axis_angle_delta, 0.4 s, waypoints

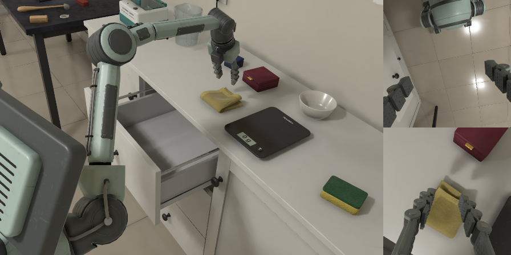R 382 -792 894, 20 -39 -90, -93 -36 -5, 43. L 328 -62 1041, 0 0 -100, 0 100 0, 116. Camera -381 -66 1490, 62 -49 -62, -58 -81 6

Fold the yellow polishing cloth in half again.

right position: 0.2 0.0 0.3; rotation: 0.00 -0.47 -0.88 24.3
left position: 0.0 0.0 0.0
